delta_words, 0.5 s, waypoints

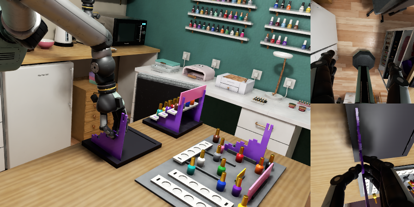R -77 433 833, 25 97 -6, 62 -11 78, 0, tips 0 -8 145, 23 8 146, 0 8 146, -23 8 146. L -360 240 1574, 0 100 0, 79 0 -62, 126, tips 0 76 145, 23 -74 147, 0 -74 147, -23 -74 147. Base. Camera 1397, 5 34 94, 99 -14 0

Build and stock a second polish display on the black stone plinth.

R left 1 down 7 away 1 tipnear 1 tipright 2t500529483i500482491m500483491r500482491 L left 1 B500500500
